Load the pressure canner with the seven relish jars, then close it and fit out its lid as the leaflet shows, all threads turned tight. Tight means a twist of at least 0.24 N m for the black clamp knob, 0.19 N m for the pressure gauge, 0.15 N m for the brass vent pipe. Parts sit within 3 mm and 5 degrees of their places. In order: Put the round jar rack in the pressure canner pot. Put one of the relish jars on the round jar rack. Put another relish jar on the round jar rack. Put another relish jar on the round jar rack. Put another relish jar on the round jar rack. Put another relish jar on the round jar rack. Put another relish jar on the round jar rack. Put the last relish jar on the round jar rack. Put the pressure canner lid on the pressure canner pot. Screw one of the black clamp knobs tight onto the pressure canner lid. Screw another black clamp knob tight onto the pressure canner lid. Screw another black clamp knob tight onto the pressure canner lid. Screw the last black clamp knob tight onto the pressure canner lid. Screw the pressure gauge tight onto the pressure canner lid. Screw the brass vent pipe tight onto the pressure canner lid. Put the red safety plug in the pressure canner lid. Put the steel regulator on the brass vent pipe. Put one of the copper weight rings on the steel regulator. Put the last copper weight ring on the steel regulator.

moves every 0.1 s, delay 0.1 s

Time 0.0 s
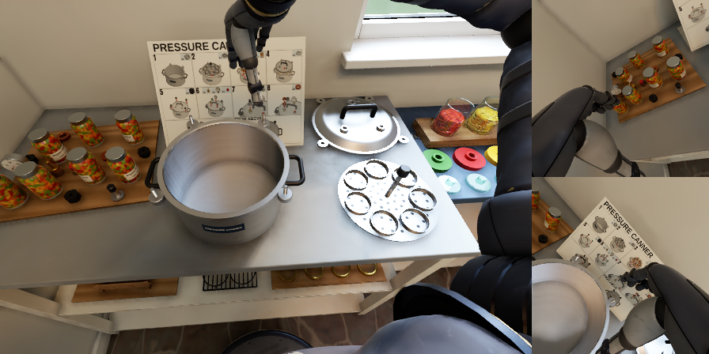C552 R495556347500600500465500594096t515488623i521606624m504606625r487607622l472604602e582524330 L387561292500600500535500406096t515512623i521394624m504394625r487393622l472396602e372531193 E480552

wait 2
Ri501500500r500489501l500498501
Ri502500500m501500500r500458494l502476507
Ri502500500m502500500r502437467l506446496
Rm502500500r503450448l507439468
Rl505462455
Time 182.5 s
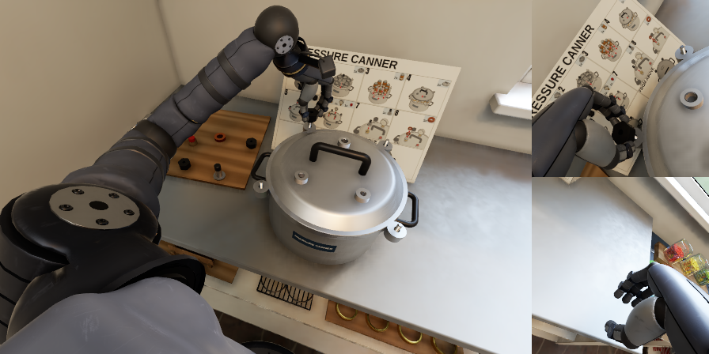C550 R631613265500600500543500590034t516522624i521571625m504572625r487572621l472574609e604608178 L530589376500600499422500437026t516474624i524434625m506433625r490458556l478459551e446584345 E541550

L500508500
L500505500500503500500
L499502500500506500500
L499500500500513500500
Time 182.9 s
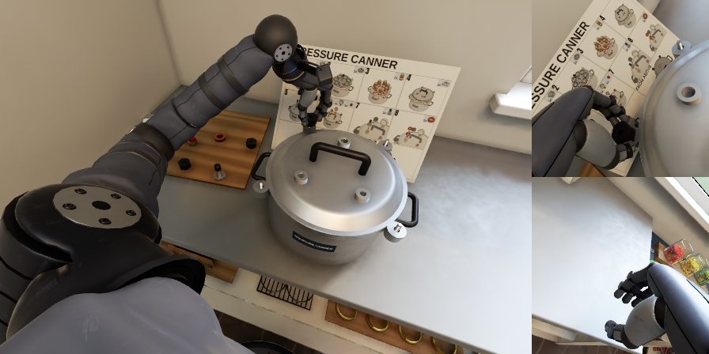C550 R631613265500600500543500590034t516522624i521571625m504572625r487572621l472574609e604608178 L530591377500600500420500440026t516474624i524434625m506433625r490458556l478459551e445585345 E541550

L500500500500522500500
L500500500500532500500t499484495r499499500l500499500
L500500500500539500500
L500500500500543500500
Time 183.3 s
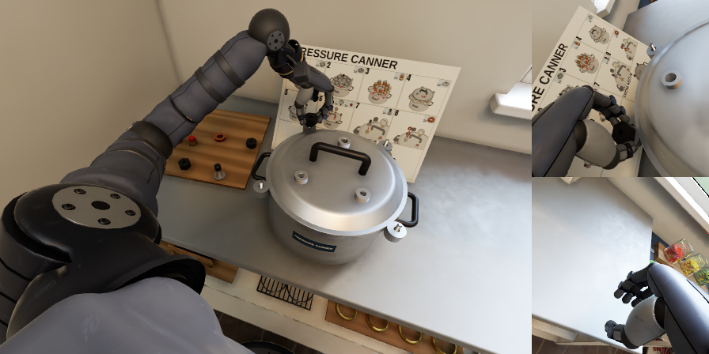C550 R631613265501600500543500590034t516522624i521571625m504572625r487572621l472574609e604608178 L530591377500600499402500480026t516474624i524434625m506433625r490457556l478458551e445584345 E541550

L500500500500543500500
L500500500500535499500
L500500500500526499500
L500500500500514500500
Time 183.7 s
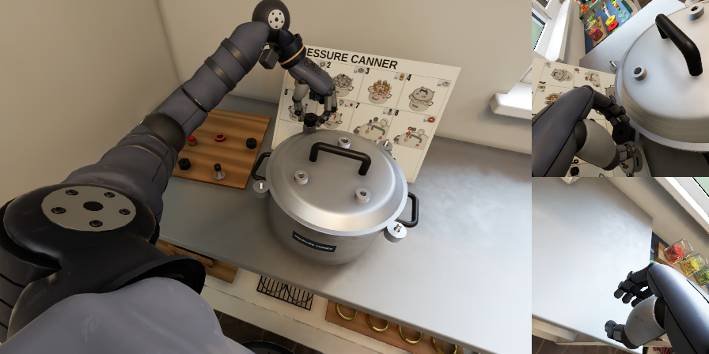C550 R631613265501600500543500590034t516522624i521571625m504572625r487572621l472574609e604608178 L529591376501600499404501527026t516475624i524434625m506433625r490457556l478458551e450582347 E541550

L501500500
hold
hold
R500500500 L509500499501495500500t499491498i499503499m500504499
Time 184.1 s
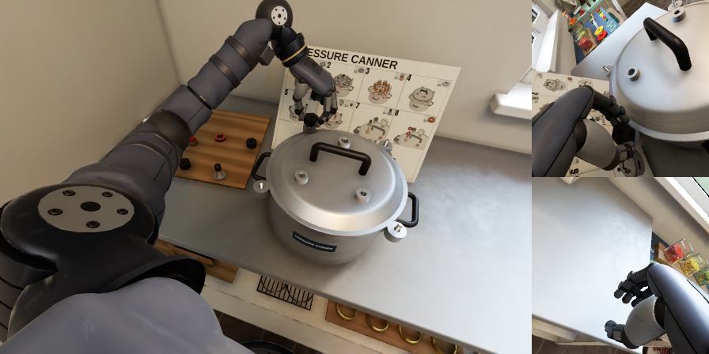C550 R631613265501600500543500590034t516522624i521571625m504572625r487572621l472574609e604608178 L529591376500600499406500534026t516475624i524435625m506433625r490457556l478458551e453581348 E541550

L516500499501489500500t501500500i500500501m500501500
L515500510501486500500t500499499i500497500m500497500
L508501520500486500500t499497499i501495500m500494500
L492501517500487500500t498495499i500495499m500494500
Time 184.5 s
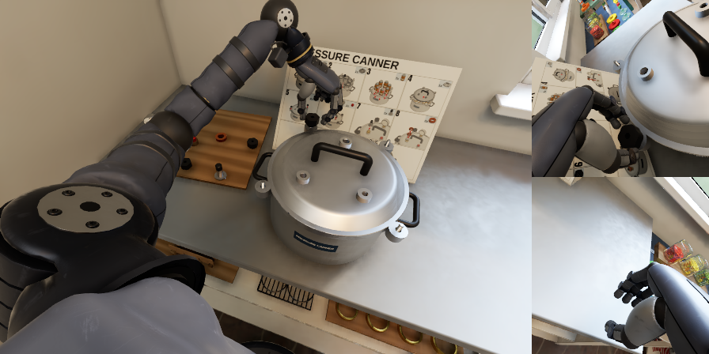C550 R631613265501600500543500590034t516522624i521571625m504572625r487572621l472574609e605608178 L533591379500600500402500520035t518484625i524434625m506433625r490457556l478458551e455581348 E541550

L477501504500487500500i500497500
L476500480501486499500t500499500i500496500r500501502l501502502
L490499463500486499500t499499500r501503504l501502503
L511500469500487500500l501502503
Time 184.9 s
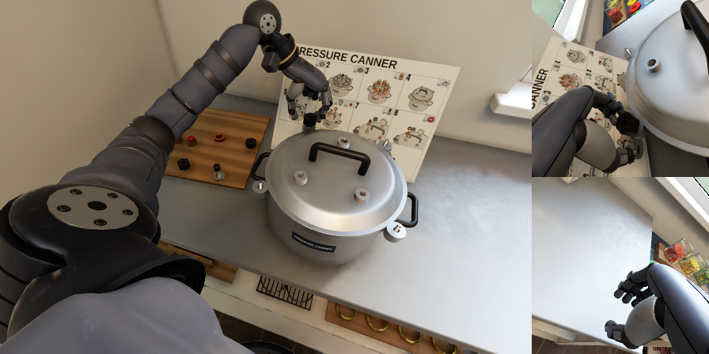C550 R631613264500600500543500590034t516522624i521571625m504572625r487572621l472574609e604608178 L527591377501600501400501500040t516479624i524422626m506425625r490458558l478459552e445582346 E541550

L525500488500487501500i500504500r500501503
L522500510499486501500i500501500l500500502
L509501524499486500500r500500502l500500502
L495501529500487500500t498499500r500500502
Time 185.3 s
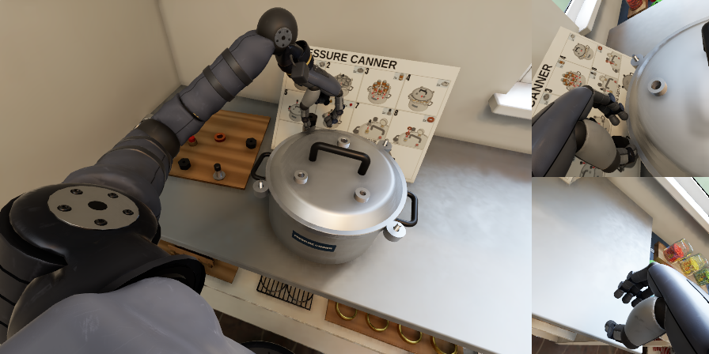C550 R630613265500600500543500590034t516522624i521571625m504572625r487572621l472574609e604608178 L534591375499600499402499480039t520482624i524428625m506428625r490460561l479461555e447584346 E541550

L486501528501487500500t491495500r500500502l500500502
L478501515501486499500t489490500r500500502
L477502494500487500500t493490499r500500502l500500502
L491500473500487500500t499498500m500500501r500500502
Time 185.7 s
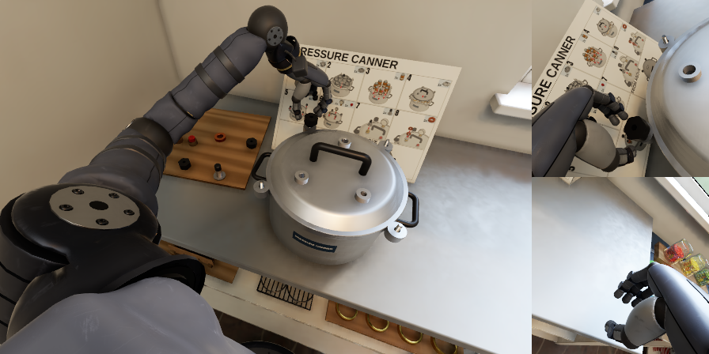C550 R631613264500600500543500590034t516522624i521571625m504572625r487572621l472574609e604608177 L526592380500600500409500459034t514478624i524428625m506428625r490460564l478461558e440583344 E541550

L511499464501487500500t501501500l501500501
L525500477500487500500l501500501
L528500499499488501500i499505500m501506499
L514500518500491500500i500501500
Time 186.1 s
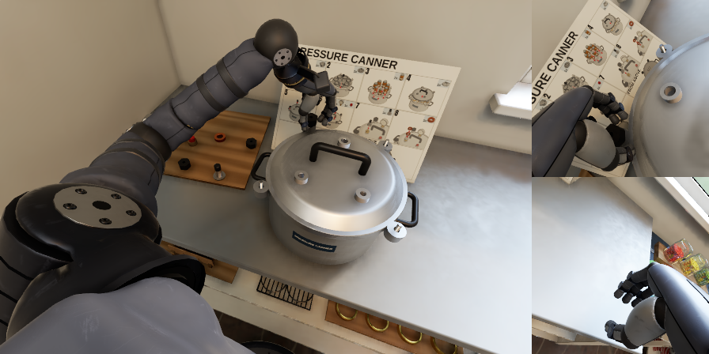C550 R631613265500600500543500590034t516522624i521571625m504572625r487572621l472574609e604608179 L534591374500600500419500442035t514478624i524428625m506427626r490460565l479461559e447585346 E541550

L497501525500494500500
L483500524i500499500
L477500521
L475501509t489491499
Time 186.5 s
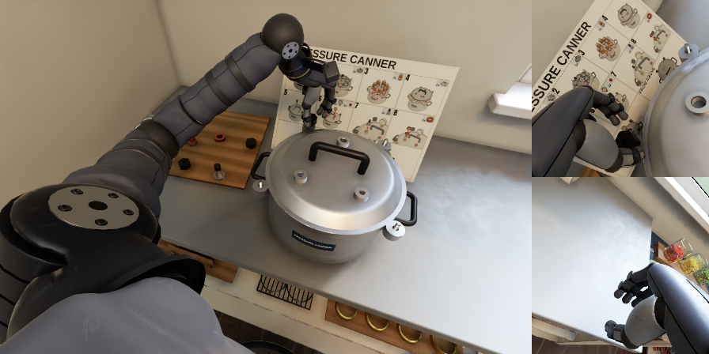C550 R631613265500600500543499590034t516522624i521571625m504572625r487572621l472574609e604608179 L529591382500600500422500437043t519486625i524428625m507428626r490460565l479461559e445584346 E541550

L480502490t492489498
L499500471t499497500r500500501
L518498466t501501500
L530500480i501507500m500499500
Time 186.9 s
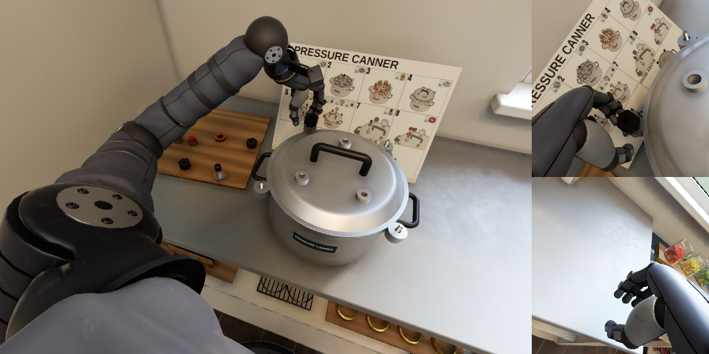C550 R631613264501600500543500590034t516522624i521571625m504572625r487572621l472574609e604608178 L528591374501600501423501437040t514477624i524423626m506422627r490460566l479461559e442584344 E541550

L528501500i500506499m500506498
L512499518i500502500m500503499
L495500524i499500500
L483500524i500499500
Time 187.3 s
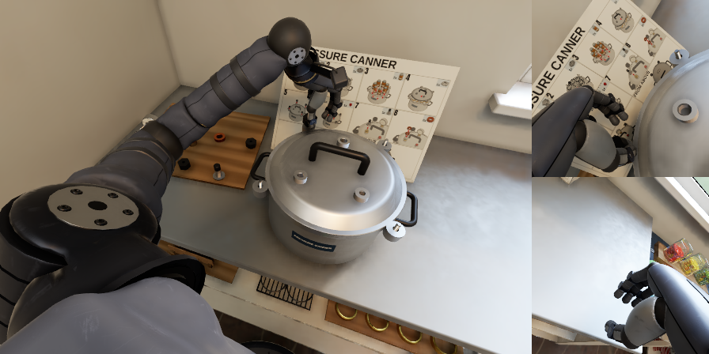C550 R630613265500600500543500590034t516522624i521571625m504572625r487572621l472574609e603608178 L534592377500600500422500437038t519481624i524429625m506428625r490460566l479461559e449585346 E541550

L477500521t492496500
L474501508t489491500
L479502489t492489499
L499500472t499497499
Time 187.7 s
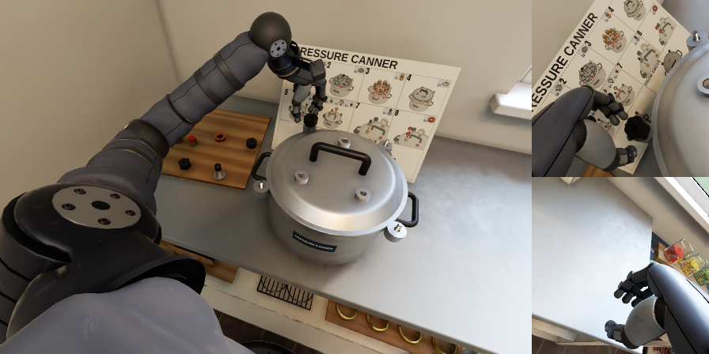C550 R631613264501600500543500590034t516522624i521571625m504572625r487572621l472574609e604608178 L526592381500600500422500437036t515479625i524428625m506428625r490460566l479461559e443583344 E541550

L519498467t501500500
L530500480t502502500i500507499
L528501500i500506499
L512499517i500501500
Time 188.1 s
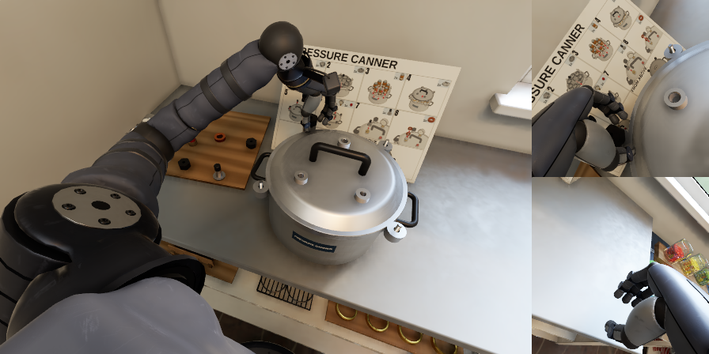C550 R631613265500600500543500590034t516522624i521571625m504572625r487572621l472574609e604608178 L533592373500600500422500437036t515478624i524427625m506427625r490460566l479461559e444585345 E541550

L495500524
L483500524
L477500521t492497500
L475501508t489491500
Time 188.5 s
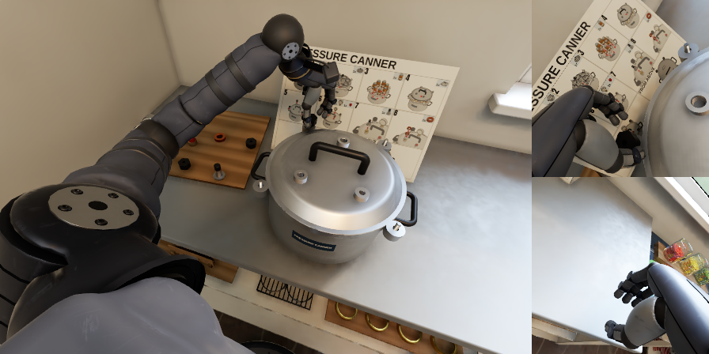C550 R631613265500600500543499590034t516522624i521571625m504572625r487572621l472574609e604608179 L529591382500600500422500437043t519486625i524428625m506428625r490460566l479461559e445584346 E541550

L480502489t492489499
L498500472t499497499
L518498467t501500500
L530500480t502502500i500507499
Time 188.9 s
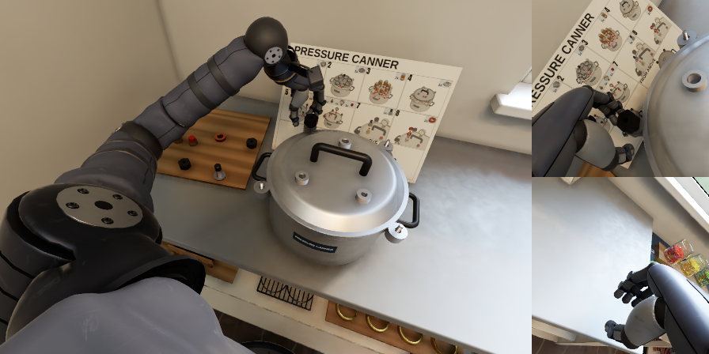C550 R631613264501600500543500590034t516522624i521571625m504572625r487572621l472574609e604608178 L528592374501600501423501437040t514477624i524423626m506422626r490460566l479461559e442584344 E541550

L528501500i500507499
L512499517i500501500
L495500524
L483500524
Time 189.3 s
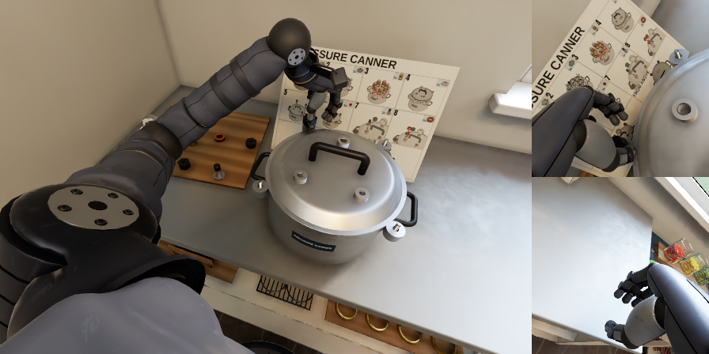C550 R631613265500600500543500590034t516522624i521571625m504572625r487572621l472574609e604608178 L534592378500600499422500438039t522482625i524428625m506428625r490460566l479461559e448585346 E541550

L477500521t492497500
L475501508t489491499
L480502489t492489499
L499500472t499497500
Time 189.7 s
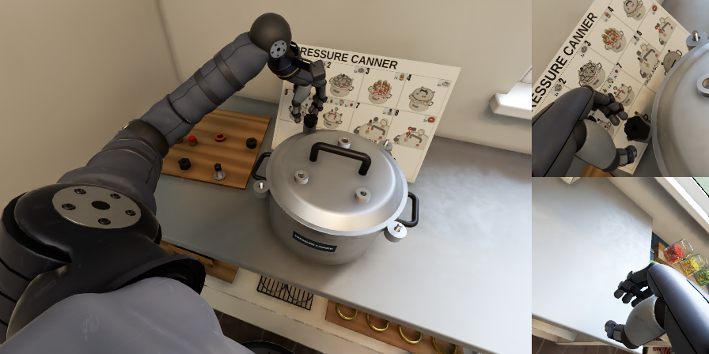C550 R631613264500600500543500590034t516522624i521571625m504572625r487572621l472574609e604608177 L525592379500600500422500437035t514478624i524428625m506428625r490460566l479461559e440583343 E541550

L518498467t501500500
L530500480t502502500
L528501500i500506499
L512499517i500501500
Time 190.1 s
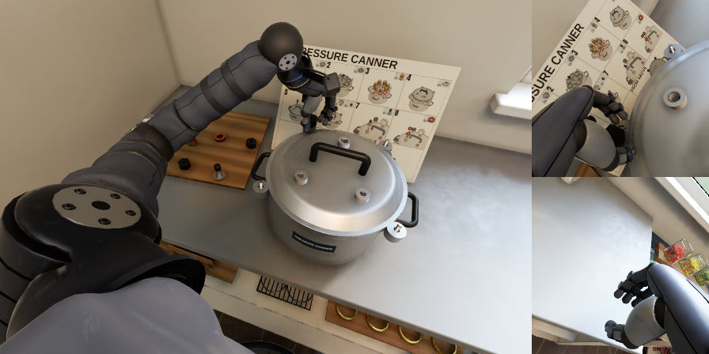C550 R630613265500600500543500590034t516522624i521571625m504572625r487572621l472574609e604608179 L534592374500600500422500437036t515478624i524428625m506427625r490460566l479461559e447585346 E541550

L495500524
L483500524
L478500523t492497500
L484501518t489492500
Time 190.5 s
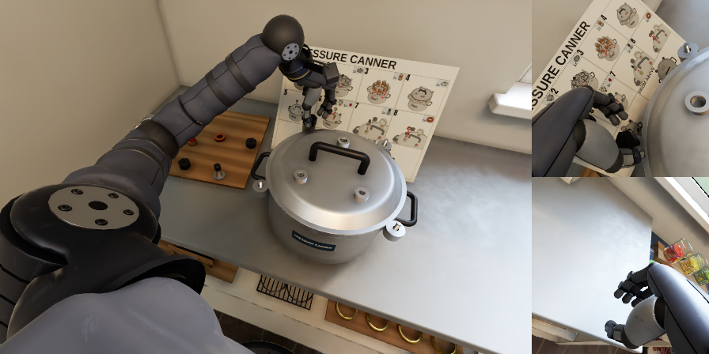C550 R631613265500600500543499590034t516522624i521571625m504572625r487572621l472574609e604608179 L531592381500600500422500437045t524488625i524428625m506428625r490460566l479461559e447584347 E541550

Lt491488499
Lt498497499
Lt501500500
hold
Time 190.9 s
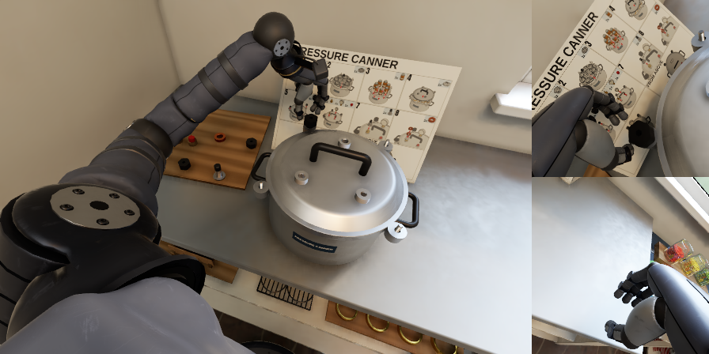C550 R631613265500600500543500590034t516522624i521571625m504572625r487572621l472574609e604608178 L528592384500600500422500437035t513478624i524428625m506428625r490460566l479461559e444584345 E541550

hold
L489501492
L484500480
L498499469
